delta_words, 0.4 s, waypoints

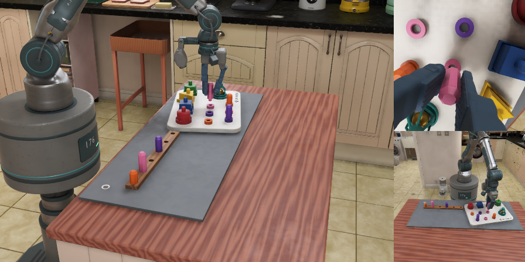R 35 579 1494, -2 100 0, -100 -2 8, 19. Base. Camera 669, 0 44 90, 100 0 0

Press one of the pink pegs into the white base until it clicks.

R right 1 down 4 away 2 tipaway 0 close 19 B500500500
